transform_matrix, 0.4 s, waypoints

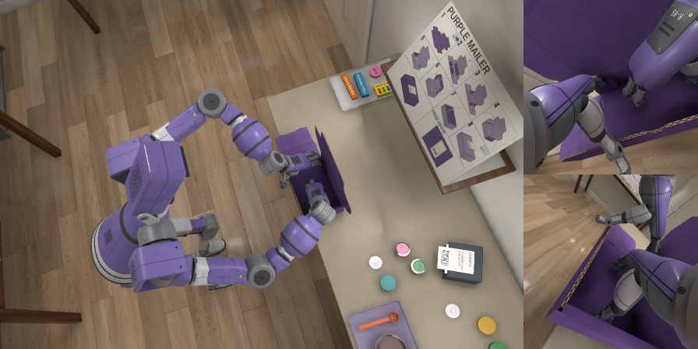R 618 -47 16, 11 1 -99, 1 100 1, 86, tips 15 -4 124, 23 97 125, 6 97 125, -10 40 66. L 598 60 48, -5 -1 -100, -98 -19 5, 96, tips 14 37 106, 21 -128 109, 3 -130 108, -13 -131 104. Base. Camera 520 -507 1599, -4 37 -93, 95 -28 -15
right matrix: -0.994 0.011 0.106 0.618 0.012 1.000 0.011 -0.047 -0.106 0.013 -0.994 0.016; gripper: 0.086; thumb: 0.015 -0.004 0.124; index: 0.023 0.097 0.125; middle: 0.006 0.097 0.125; ring: -0.010 0.040 0.066
left matrix: 0.187 -0.981 -0.050 0.598 -0.982 -0.187 -0.008 0.060 -0.001 0.050 -0.999 0.048; gripper: 0.096; thumb: 0.014 0.037 0.106; index: 0.021 -0.128 0.109; middle: 0.003 -0.130 0.108; ring: -0.013 -0.131 0.104
base: 0.000 0.000 0.000

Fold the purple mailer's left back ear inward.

right matrix: -0.994 0.012 0.106 0.618 0.013 1.000 0.007 -0.048 -0.106 0.008 -0.994 0.008; gripper: 0.071; thumb: 0.016 -0.001 0.124; index: 0.024 0.098 0.125; middle: 0.006 0.096 0.125
left matrix: 0.185 -0.982 -0.047 0.601 -0.983 -0.185 -0.009 0.059 0.000 0.048 -0.999 0.047; thumb: 0.016 0.036 0.107; index: 0.022 -0.129 0.107; middle: 0.004 -0.130 0.108
